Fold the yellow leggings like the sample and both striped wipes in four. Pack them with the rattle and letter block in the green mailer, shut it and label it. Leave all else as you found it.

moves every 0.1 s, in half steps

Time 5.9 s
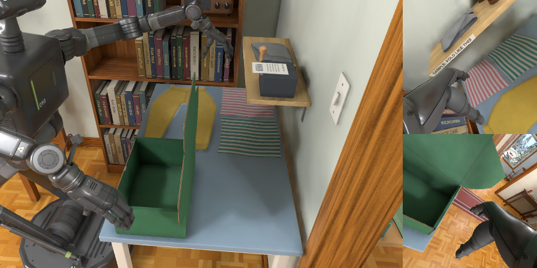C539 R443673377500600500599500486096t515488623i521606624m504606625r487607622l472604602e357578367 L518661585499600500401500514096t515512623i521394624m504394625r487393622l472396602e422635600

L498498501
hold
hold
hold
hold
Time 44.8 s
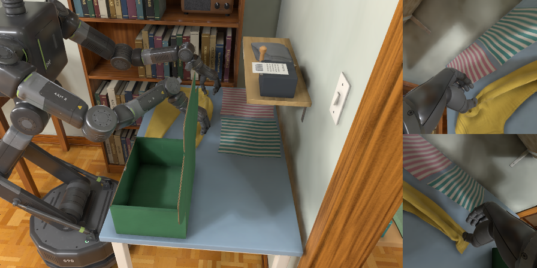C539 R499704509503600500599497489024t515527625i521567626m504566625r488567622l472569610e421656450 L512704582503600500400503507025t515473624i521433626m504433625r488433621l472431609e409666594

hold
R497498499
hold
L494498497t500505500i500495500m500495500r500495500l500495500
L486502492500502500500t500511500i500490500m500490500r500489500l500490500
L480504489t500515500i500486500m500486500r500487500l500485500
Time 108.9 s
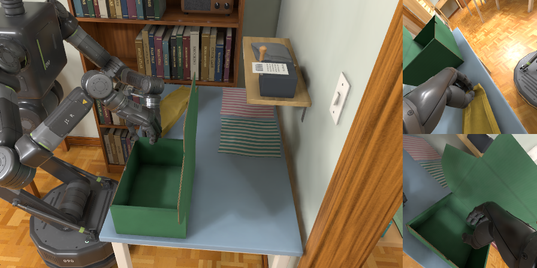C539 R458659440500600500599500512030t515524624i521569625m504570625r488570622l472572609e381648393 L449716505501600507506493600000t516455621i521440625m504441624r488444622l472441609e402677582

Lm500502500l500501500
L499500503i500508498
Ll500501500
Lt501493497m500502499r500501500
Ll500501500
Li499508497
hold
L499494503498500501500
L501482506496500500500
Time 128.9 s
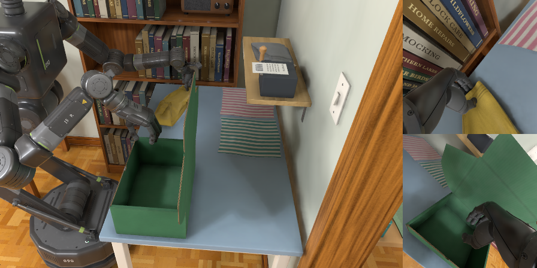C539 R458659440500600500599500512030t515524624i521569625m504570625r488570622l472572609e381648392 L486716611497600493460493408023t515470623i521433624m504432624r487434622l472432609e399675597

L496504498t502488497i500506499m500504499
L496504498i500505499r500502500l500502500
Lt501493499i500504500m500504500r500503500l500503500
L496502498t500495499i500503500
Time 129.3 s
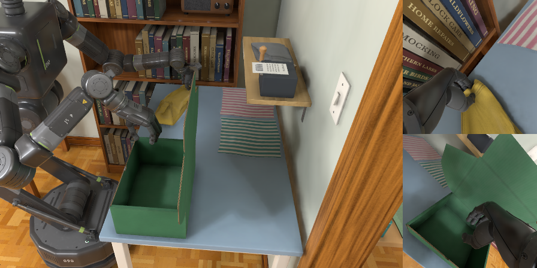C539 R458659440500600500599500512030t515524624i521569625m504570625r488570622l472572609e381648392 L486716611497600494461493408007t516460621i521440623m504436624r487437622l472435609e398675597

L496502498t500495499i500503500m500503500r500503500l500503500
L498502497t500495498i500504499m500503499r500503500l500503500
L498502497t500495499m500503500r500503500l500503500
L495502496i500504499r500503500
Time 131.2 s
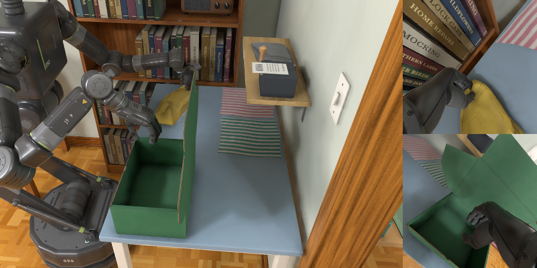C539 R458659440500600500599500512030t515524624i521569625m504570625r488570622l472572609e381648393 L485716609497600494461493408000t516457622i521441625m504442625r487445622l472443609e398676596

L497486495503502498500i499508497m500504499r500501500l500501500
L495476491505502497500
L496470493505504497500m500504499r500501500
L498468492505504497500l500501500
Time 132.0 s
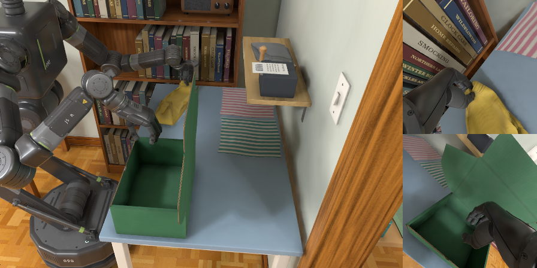C539 R458659440500600500599500512030t515524624i521569625m504570625r488570622l472572609e381648392 L484706606501600501456502410000t516457622i521442625m504444625r487447622l473445609e397676597

L495474487507508496500
L495474487507508496500
L495474487507508496500
L494474485507510496500
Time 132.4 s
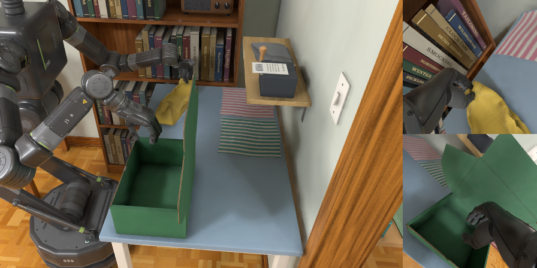C539 R458659440500600500599500512030t515524624i521569625m504570625r488570622l472572609e381648393 L484702604503600506452507413000t516457622i521442625m504444625r487448622l472446609e396677597

L493474479507510496500
L492474474507510496500
L492472470507510496500e498500504
L492472470507510496500
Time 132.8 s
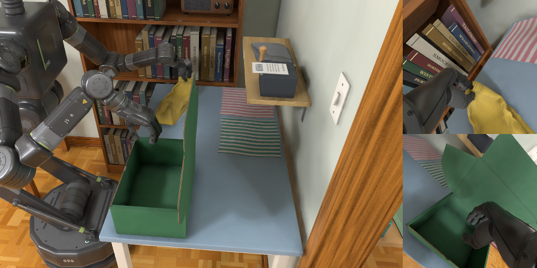C539 R458659440500600500599500512030t515524624i521569625m504570625r488570622l472572609e381648393 L483696598507599511446513417000t517457622i521442625m504444625r487448622l472446609e395677597

L493474472506510494500
L494478478504508495500
hold
hold
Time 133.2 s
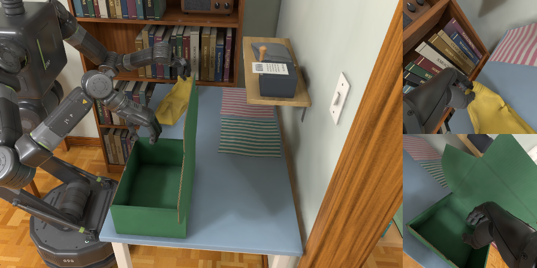C539 R458659440500600500599500512030t515524624i521569625m504570625r488570622l472572609e381648393 L482693594510598514442517421000t517457622i521442625m504444625r487448622l472446609e394678597

hold
L498498501500500500500
L498498501
L498496492502502499500
L493492476505504497500
L490486462506508494500
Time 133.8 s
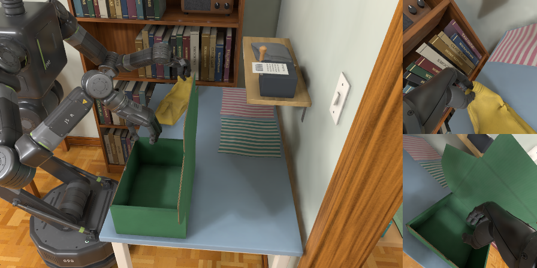C539 R458659440500600500599500512030t515524624i521569625m504570625r488570622l472572609e381648393 L482692592511598515441519422000t517457622i521442625m504444625r487448622l472446609e394678597

L489484456506508494500
L490484458506508494500
L490486458507508496500
L490490458507508496500
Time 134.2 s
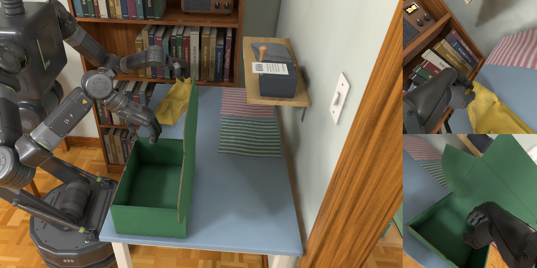C539 R458659440500600500599500512030t515524624i521569625m504570625r488570622l472572609e381648393 L480689584516597519438524425000t517457622i521442625m504444625r487448622l472446609e394679594

L490496455510504497500
L489500453511502499500
L491502452513500499500e511500475
L490502450513502499500e511498475
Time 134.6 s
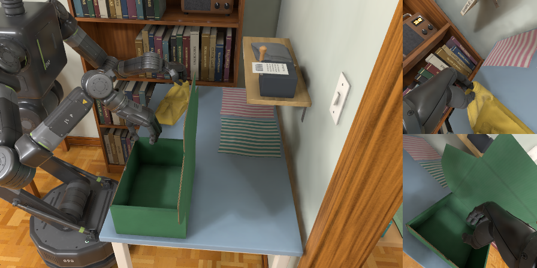C539 R458659440500600500599500512030t515524624i521569625m504570625r488570622l472572609e381648393 L478689574518595526436531429000t517457622i521442625m504444625r487448622l472446609e395680589

L491502452513502499500
L490506455511500499500
L490516458511498499500
L491522459512496500500
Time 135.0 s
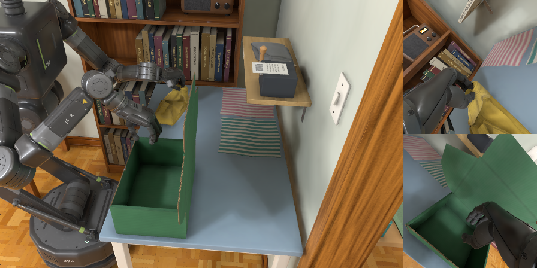C539 R458659440500600500599500512030t515524624i521569625m504570625r488570622l472572609e381648393 L477690565519592534437538432000t517457622i521442625m504444625r487448622l472446609e397680583

L492524461513496499500
L493522460512498498500
L492524461512498498500
L492524466511496499500
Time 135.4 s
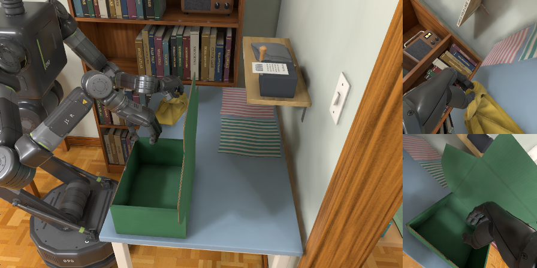C539 R458659440500600500599500512030t515524624i521569625m504570625r488570622l472572609e381648393 L475695557519589543438544435000t517457622i521442625m504444625r487448622l472446609e397681576

L492522474509496500500
L494522481506498499500
L494522485505498497500
L496522484505498497500
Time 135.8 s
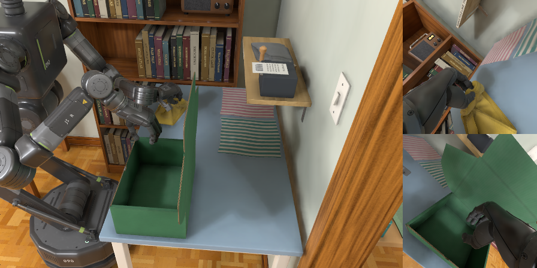C539 R458659440500600500599500512030t515524624i521569625m504570625r488570622l472572609e381648393 L474699553518586547440548436000t517457622i521442625m504444625r487448622l472446609e396681571

L496522484505498497500
L496522484505498497500
L495522482505498497500
L495516487505498497500
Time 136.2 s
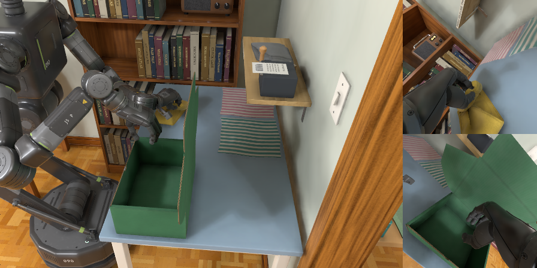C539 R458659440500600500599500512030t515524624i521569625m504570625r488570622l472572609e381648393 L473705549519584551442552437000t517457622i521442625m504444625r487448622l472446609e396681567

L497508495
hold
hold
hold
L497500495e510494501
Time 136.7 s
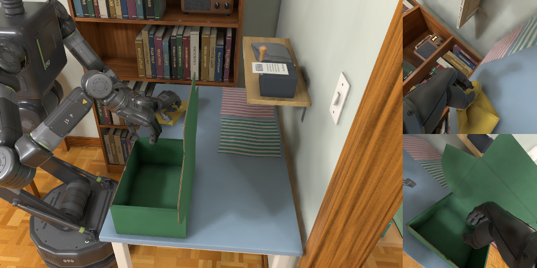C539 R458659440500600500599500512030t515524624i521569625m504570625r488570622l472572609e381648393 L473706548520583553443553438000t517457622i521442625m504444625r487448622l472446609e396681566

L496502489e513492499
L495502487e514492497
L494502485500500500500e509494492
L495502487e509492492
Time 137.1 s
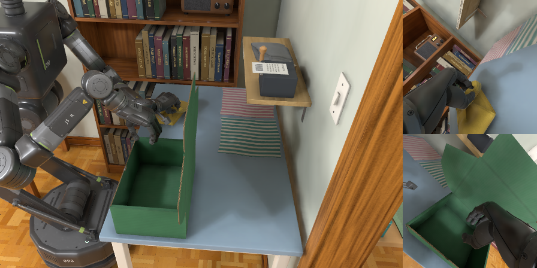C539 R458659440500600500599500512030t515524624i521569625m504570625r488570622l472572609e381648393 L473706546520583553443554438000t517457622i521442625m504444625r487448622l472446609e398680566

L494502485e509492492
L495502487502500499500e509492492
L494502485e509492492
L495502487e509492492
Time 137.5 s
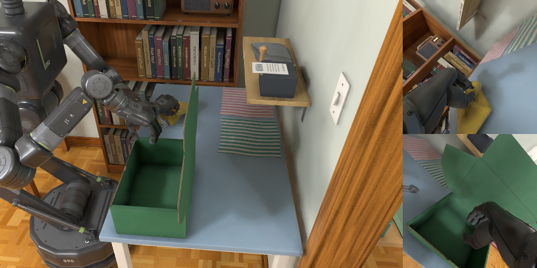C539 R458659440500600500599500512030t515524624i521569625m504570625r488570622l472572609e381648393 L472707543520582554443555438000t517457622i521442625m504444625r487448622l472446609e400678564

L495502487e508492491
L498502492e505496493
L498500497e502498496
hold
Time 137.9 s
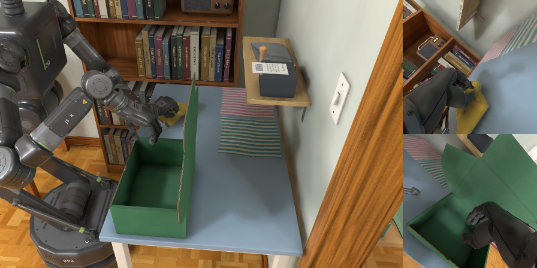C539 R458659440500600500599500512030t515524624i521569625m504570625r488570622l472572609e381648393 L471708541520582554443555438000t517457622i521442625m504444625r487448622l472446609e401677563

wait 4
Lt500493498i500508498m500502499r500499500l500499500
L498498501t499501500i500502499m500497500r500494500l499494500
Lt499511502i500496500m500492500r500492500l499490500e508494502
Lt498514502i500493500m500491500r500491500l500491500
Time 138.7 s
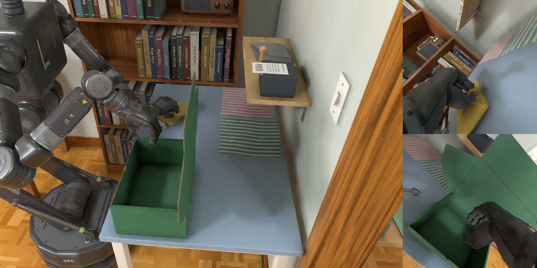C539 R458659440500600500599500512030t515524624i521569625m504570625r488570622l472572609e381648393 L471708540520582554443554438008t516463623i521440625m504439625r487441622l472439609e401677563

Lt499513502r500492500l500492500
Lt499507501m500497501r500494500l501495500
L498498501t500502500
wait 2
L498498501
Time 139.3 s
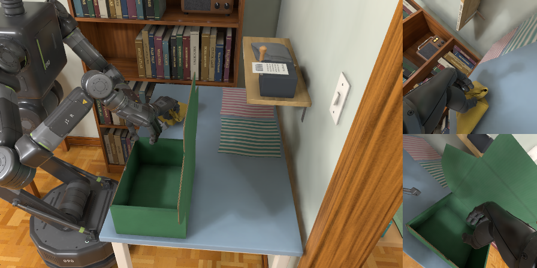C539 R458659440500600500599500512030t515524624i521569625m504570625r488570622l472572609e381648393 L471708540520582554443554438022t515472624i521435625m504434626r487434622l473432609e402677564

hold
L497498499
hold
L497498499
L497496495
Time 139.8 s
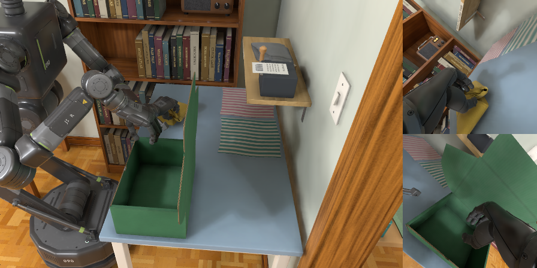C539 R458659440500600500599500512030t515524624i521569625m504570625r488570622l472572609e381648393 L471708540520582554443554438022t515472624i521435625m504434626r487434622l473432609e402677563

L495496487
L491494480e492502477
L490494478e489504472
L490494478e489504472
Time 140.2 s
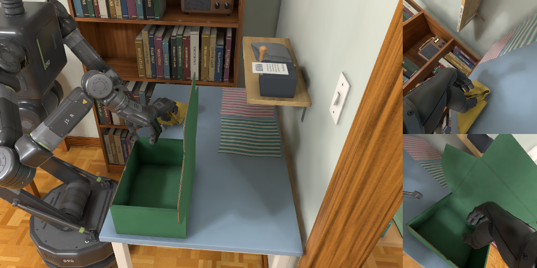C539 R458659440500600500599500512030t515524624i521569625m504570625r488570622l472572609e381648393 L470707536520582554443554438022t515472624i521435625m504434626r487434622l473432609e400677560

L492496477e491502473
L494488485496504500500e495502491
L498474497490512503500e505502525
L503464510485518506500e506504547
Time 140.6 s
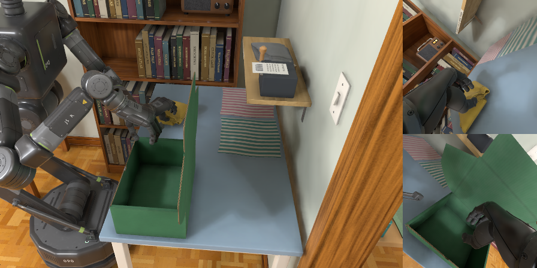C539 R458659440500600500599500512030t515524624i521569625m504570625r488570622l472572609e381648393 L469705533521584551441552438022t515472624i521435625m504434626r487434622l473432609e400677559

L503460514483522507500e501508550
L504460516483522507500
L503458514483522507500
L505458513483522507500
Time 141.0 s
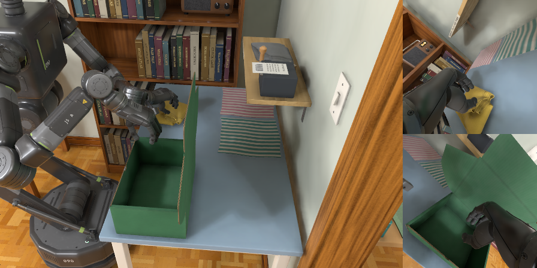C539 R458659440500600500599500512030t515524624i521569625m504570625r488570622l472572609e381648393 L470696535523590536428541443022t515472624i521435625m504434626r487434622l473432609e400679569

L505458513483522507500
L509466520486522508500t500504500i500496500m500496500r500496500l500496500
L514478533489522509500
L519488545493524508500
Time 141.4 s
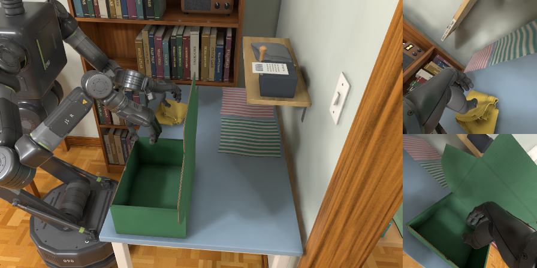C539 R458659440500600500599500512030t515524624i521569625m504570625r488570622l472572609e381648393 L472691539523594524418532452029t515475624i521431625m504431626r487430622l473429609e400678577

L519492549495524507500
L521492548495524507500
L521492548493524508500
L521492548493524508500
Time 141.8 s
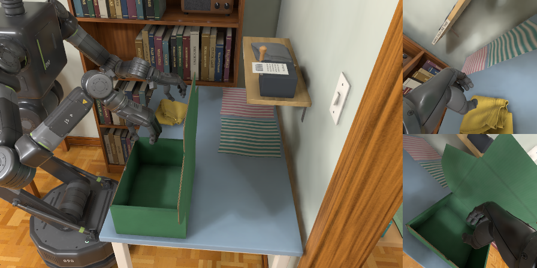C539 R458659440500600500599500512030t515524624i521569625m504570625r488570622l472572609e381648393 L476690548520596517409525466030t515475624i521431625m504430626r487430622l473428609e399677589

L521492548493522508500e497482559
L521490548495522507500
L521490548495524507500
L521490548493524508500
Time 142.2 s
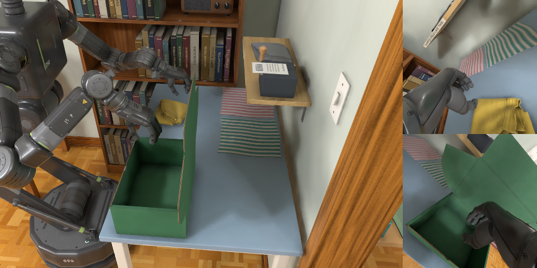C539 R458659440500600500599500512030t515524624i521569625m504570625r488570622l472572609e381648393 L480689557517598510404519480030t515475624i521431625m504430626r487430622l473428609e398674600

L521490548493524508500
L521492548493524508500
L521494548495524507500
L521492548495524507500
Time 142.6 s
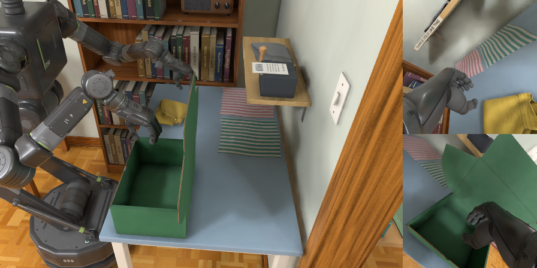C539 R458659440500600500599500512030t515524624i521569625m504570625r488570622l472572609e381648393 L485687566512599504401512496030t515475624i521431625m504430626r487430622l473428609e397669610

L521490548493524508500
L517492538494518506500
L507496521
L501498506498502501500
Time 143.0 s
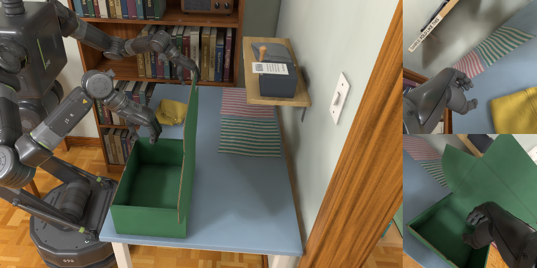C539 R458659440500600500599500512030t515524624i521569625m504570625r488570622l472572609e381648393 L487686572509600500401509505030t515475624i521431625m504430626r487430622l473428609e397665615

hold
L498498501500500500500
L497498499
Le496518481
Le492536458
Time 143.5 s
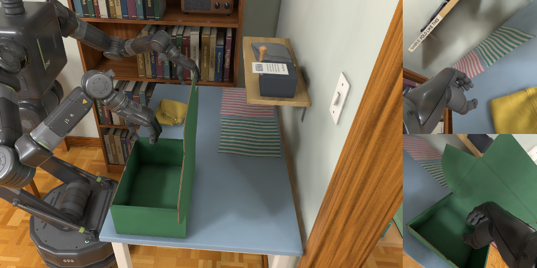C539 R458659440500600500599500512030t515524624i521569625m504570625r488570622l472572609e381648392 L487686572509600500401509506030t515475624i521431625m504430626r487430622l473428609e397666614

Le491548440
Le492548433
L498498501e493544428
Le494538425
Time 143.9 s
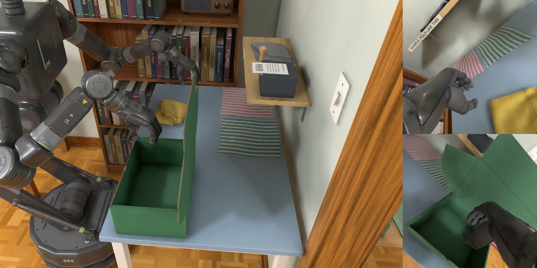C539 R458659440500600500599500512030t515524624i521569625m504570625r488570622l472572609e381648393 L487686572509600499401509506030t515475624i521431625m504430626r487430622l473428609e395675602

Le495530427
hold
hold
L499500503
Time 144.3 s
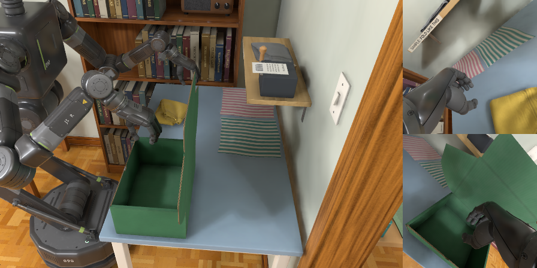C539 R458659440500600500599500512030t515524624i521569625m504570625r488570622l472572609e381648393 L487686572509600500401509506030t515475624i521431625m504430626r487430622l473428609e394679593

hold
hold
R498496529500492500500t500499500i500502500m500501500r500502500l500502500 L508494526499500503500
R500494556500484500500t500495500i500505500m500505500r500505500l500505500 L520490551501500506500
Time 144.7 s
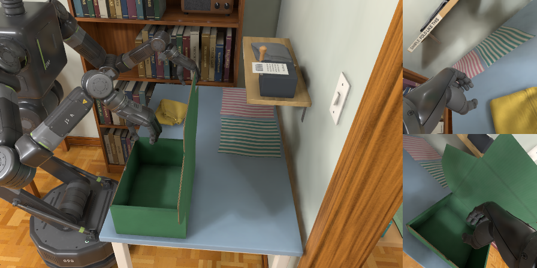C539 R458659440500600500599500512030t515524624i521569625m504570625r488570622l472572609e382648393 L487686572509600500401509506030t515475624i521431625m504430626r487430622l473428609e395679593

R500492576500480500500i500505500r500505500 L527488567500500509500
R500492576500480500500 L528490569500500509500
R499492574500480500500 L527490567500500507500
R500492572500480500500 L525490560501500506500
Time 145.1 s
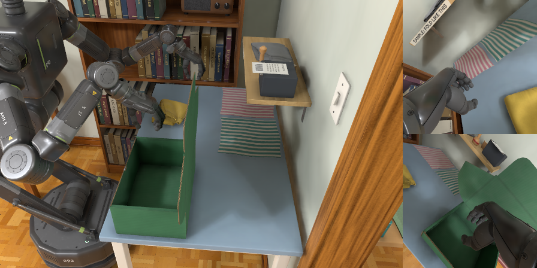C539 R458658456500600500596500527040t515520624i521574625m504574625r488575622l472576609e391651399 L493685586502600500400502506030t515475624i521431625m504430626r487430622l473428609e400673599

R498492573500480500500 L516492539500500504500
R498492573502480499500 L505494518
R498494573502478499500
R497494566500480500500
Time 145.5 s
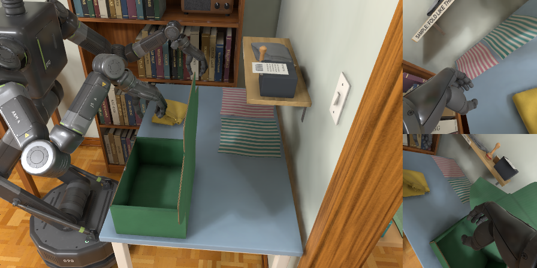C539 R458657468500600500593500538040t515520624i521574625m504575625r488575622l472576609e399653407 L495684591500600500400500506030t515475624i521431625m504430626r487430622l473428609e402670601

R497494543500488500500 L497498499
R499496519
hold
hold
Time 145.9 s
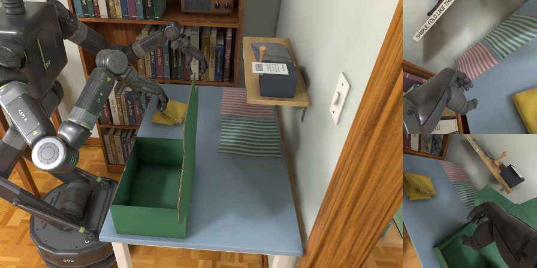C539 R458657476500600500589500545040t515520624i521574625m504575625r488575622l472576609e403653410 L495684591500600500400500506030t515475624i521431625m504430626r487430622l473428609e402670601

hold
R497498499
hold
R496498498
hold
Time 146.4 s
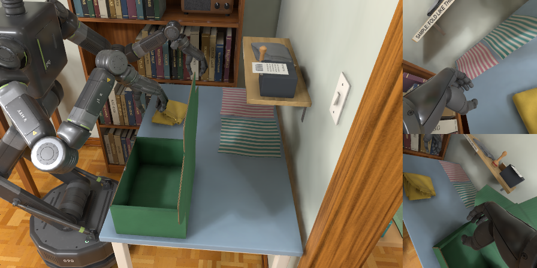C539 R458657475500600500589500545040t515520624i521574625m504575625r488575622l472576609e402653410 L495684591500600500400500506030t515475624i521431625m504430626r487430622l473428609e402670601

hold
hold
B501500500
B509500500
B522500500
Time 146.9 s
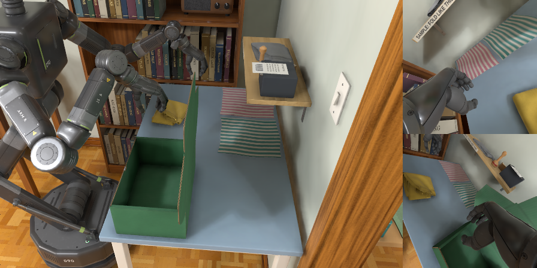C539 R459656475500600500589500545040t515520624i521574625m504575625r488575622l472576609e404653410 L496683591500600500400500506030t515475624i521431625m504430626r487430622l473428609e404670601

B535500499
B539500499
B533500500
B519500500
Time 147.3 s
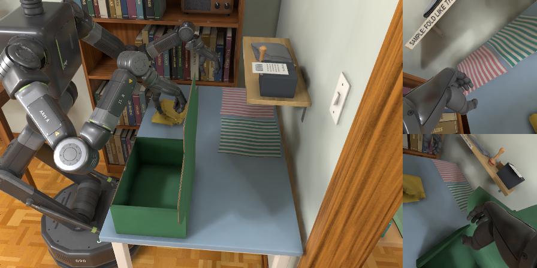C539 R476657475499600500590501544040t515520624i521574625m504575625r488575622l472576609e418653410 L513685591499600500400499506030t515475624i521431625m504430626r487430622l473428609e419670601

hold
hold
hold
hold
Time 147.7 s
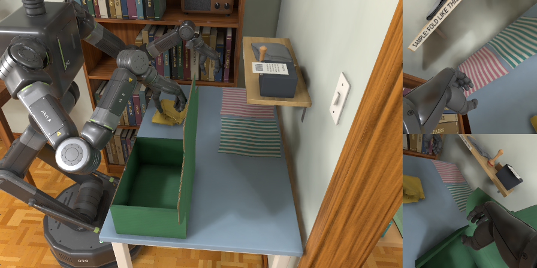C539 R473656475501600500590500544040t515520624i521574625m504575625r488575622l472576609e419653410 L511683591501600500400501506030t515475624i521431625m504430626r487430622l473428609e419671601

hold
hold
hold
hold
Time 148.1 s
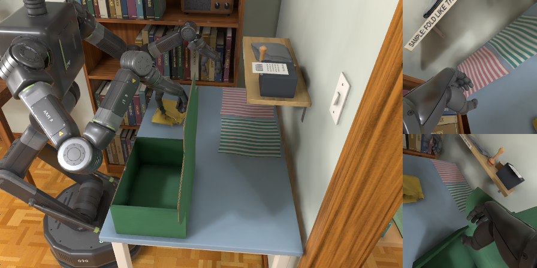C539 R476657475500600500590500544040t515520624i521574625m504575625r488575622l472576609e419653410 L513684591500600500400500506030t515475624i521431625m504430626r487430622l473428609e420670601

hold
hold
R499500503t500499500l500501500
R496504525500494500500t500497500i500503500m500503500r500503500l500503500
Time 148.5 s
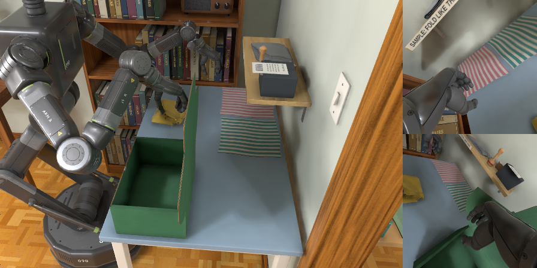C539 R475657475500600500590500544040t515520624i521574625m504575625r488575622l472577609e419653410 L513684591500600500400500506030t515475624i521431625m504430626r487430622l473428609e420670601

R493508548500488500500
R490510563500486500500
R490512563500486500500
R490512563500486500500
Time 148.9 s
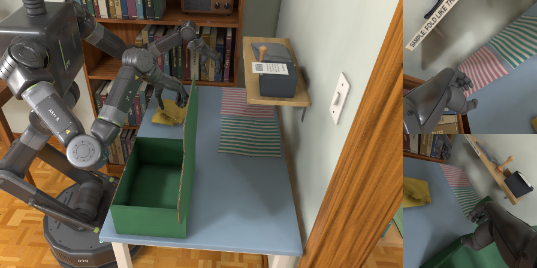C539 R474659486499600500586501552045t515517624i521577625m504577625r487578622l472579609e423655416 L513684591500600500400500506030t515475624i521431625m504430626r487430622l473428609e420670601

R490512563500484500500
R490512563499484498500
R490512563502484499500
R492512562502486499500
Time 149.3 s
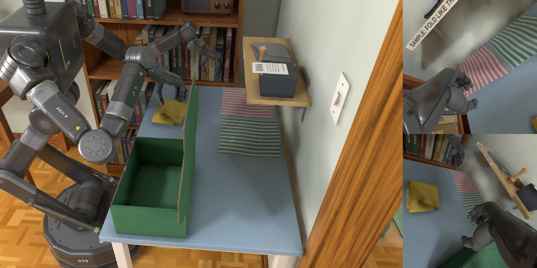C539 R472662498500600500579500561045t515517624i521577625m504577625r487578622l472579609e428657424 L513684591500600500400500506030t515475624i521431625m504430626r487430622l473428609e420670601

R491512561500486500500
R489512562500486500500
R490512563500486500500
R492512562502486499500
